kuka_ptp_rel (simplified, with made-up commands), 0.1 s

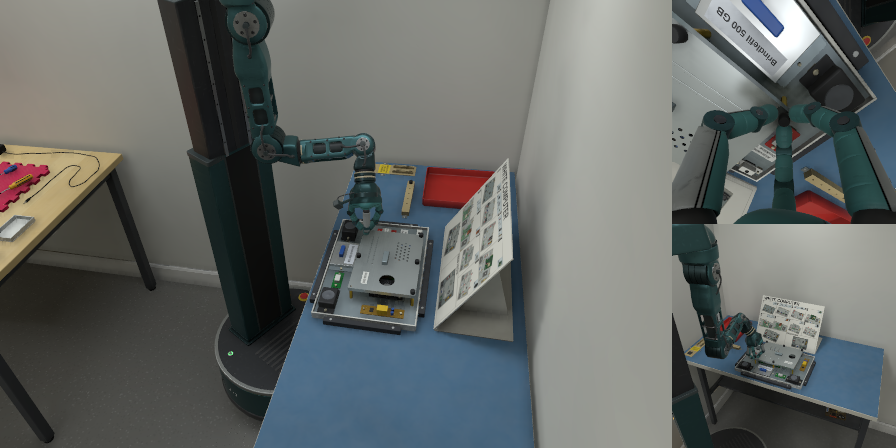R joints -41 -6 100 -40 -92 -95, 328 122 70, -1 0 -100, -69 72 0, 14, tips 0 -16 151, 13 8 151, -13 7 152. Torso joints 825. Base. Camera 1135 -799 1043, -56 55 -62, 73 68 -5

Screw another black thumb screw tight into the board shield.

PTP_REL {A1 1.95, A2 -2.12, A3 1.97, A4 4.28, A5 8.15, A6 -11.98}
GRIP(19.6)
